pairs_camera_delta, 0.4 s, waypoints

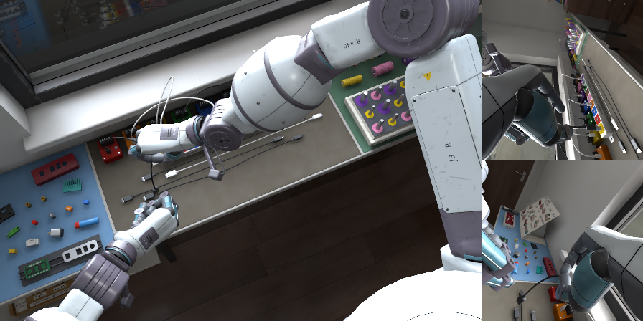R -213 -5 1111, -33 32 89, -94 -20 -28, 0, tips 24 49 134, 28 65 136, 9 56 79. L -205 102 1100, -22 -43 87, -89 45 0, 14, tips 22 -34 153, 23 -82 155, 9 -54 93. Base. Camera 1299, 0 -37 -93

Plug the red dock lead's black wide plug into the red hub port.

R: position x=+0 y=+0 z=+0 thumb thumb_x=+2 thumb_y=+11 thumb_z=-7 index index_x=+2 index_y=-10 index_z=-7 middle middle_x=+0 middle_y=-1 middle_z=+1 | L: position x=+1 y=-1 z=+5 rotation rx=-0.5 ry=-1.0 rz=-1.2 thumb thumb_x=+0 thumb_y=+1 thumb_z=+0 index index_x=+0 index_y=+0 index_z=+0 middle middle_x=+0 middle_y=+0 middle_z=+0 | base forward=+0 left=+0 turn_left=+0.0
